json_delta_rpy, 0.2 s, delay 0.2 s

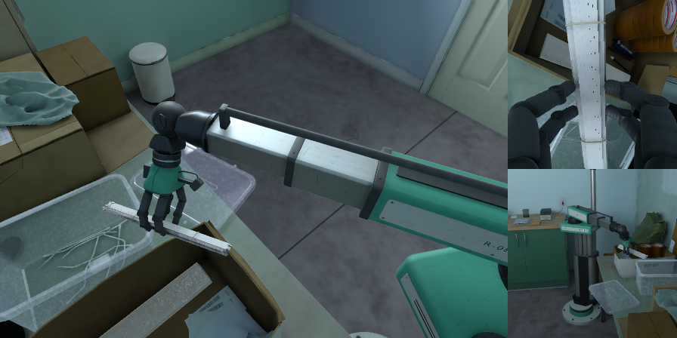R 363 678 258, -46 25 -85, -71 47 53, 33, tips 18 -27 146, 18 22 146, -18 24 146, -18 -26 146. Camera -62 550 931, 62 -13 -77, -20 -98 0

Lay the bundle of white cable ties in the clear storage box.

{"arm": {"position": {"x": 11.0, "y": 45.5, "z": -6.8}, "rotation": {"roll": -1.1, "pitch": -2.6, "yaw": 5.5}, "grip": 0.14}}
